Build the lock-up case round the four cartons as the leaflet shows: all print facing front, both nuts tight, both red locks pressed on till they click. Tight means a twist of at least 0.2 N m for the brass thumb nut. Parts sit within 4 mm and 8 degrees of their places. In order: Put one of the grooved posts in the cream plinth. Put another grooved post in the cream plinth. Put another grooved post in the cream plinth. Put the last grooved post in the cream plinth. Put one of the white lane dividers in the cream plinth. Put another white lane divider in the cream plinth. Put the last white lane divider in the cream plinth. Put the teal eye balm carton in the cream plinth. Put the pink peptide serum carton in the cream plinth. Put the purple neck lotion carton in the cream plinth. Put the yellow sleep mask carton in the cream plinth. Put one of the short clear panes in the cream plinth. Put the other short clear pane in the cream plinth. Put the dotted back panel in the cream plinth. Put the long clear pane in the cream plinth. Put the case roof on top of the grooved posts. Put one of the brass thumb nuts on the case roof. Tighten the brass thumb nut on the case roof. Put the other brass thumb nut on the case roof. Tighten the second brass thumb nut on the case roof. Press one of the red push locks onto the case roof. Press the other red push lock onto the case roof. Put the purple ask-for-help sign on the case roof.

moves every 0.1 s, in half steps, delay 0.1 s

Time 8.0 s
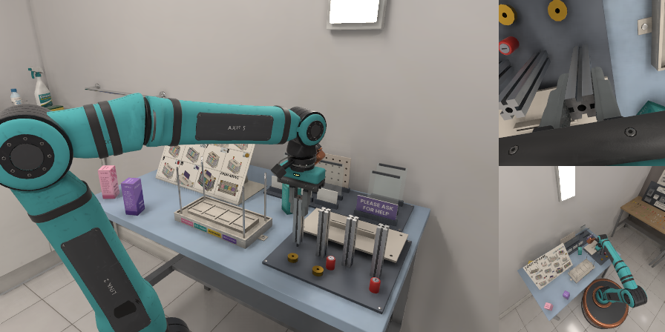C522 R532608445500600500418500557022

R455432519500478500500
R426422531500462500500
R403416543500450500500
R386416550500442502500
R378416556500438502500
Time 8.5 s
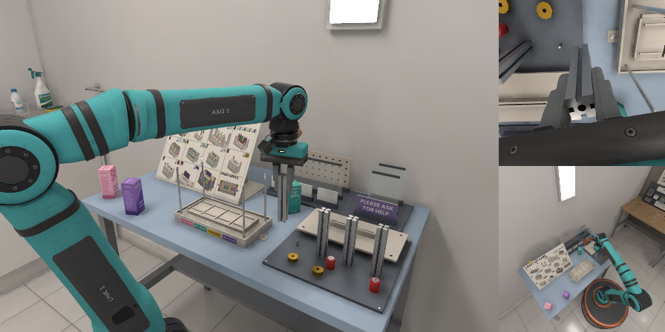C522 R519595451501600500407501537022

R374422555502436502500
R374424555502434502500
R374430553502436502500
R376432555500436502500
R378436556500438502500
